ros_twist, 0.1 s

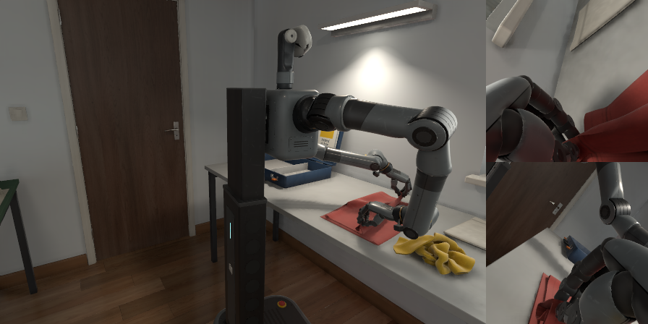R 299 -214 57, -12 53 -84, -17 82 55, 0, tips 17 44 121, 24 57 124, 6 56 124, -13 52 121. L 707 -21 52, 28 5 -96, -67 73 -16, 1, tips 17 -41 122, 25 -59 125, 6 -59 125, -13 -52 121. Base. Camera -475 -986 561, 33 91 -26, 94 -34 0

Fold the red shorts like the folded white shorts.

right_twist: {linear: {x: -0.004, y: -0.006, z: -0.018}, angular: {x: -0.25, y: -0.07, z: 0.00}}
right_gripper: {position: 0.000}
right_thumb: {thumb_x: 0.000, thumb_y: 0.000, thumb_z: 0.000}
right_index: {index_x: 0.000, index_y: 0.000, index_z: 0.000}
right_middle: {middle_x: 0.000, middle_y: 0.000, middle_z: 0.000}
right_ring: {ring_x: 0.000, ring_y: 0.000, ring_z: 0.000}
left_twist: {linear: {x: -0.003, y: -0.008, z: -0.017}, angular: {x: -0.04, y: 0.02, z: 0.00}}
left_gripper: {position: 0.000}
left_thumb: {thumb_x: 0.000, thumb_y: 0.000, thumb_z: 0.000}
left_index: {index_x: 0.000, index_y: 0.000, index_z: 0.000}
left_middle: {middle_x: 0.000, middle_y: 0.000, middle_z: 0.000}
left_ring: {ring_x: 0.000, ring_y: 0.000, ring_z: 0.000}
cmd_vel: {linear: {x: 0.000, y: 0.000}, angular: {z: 0.00}}
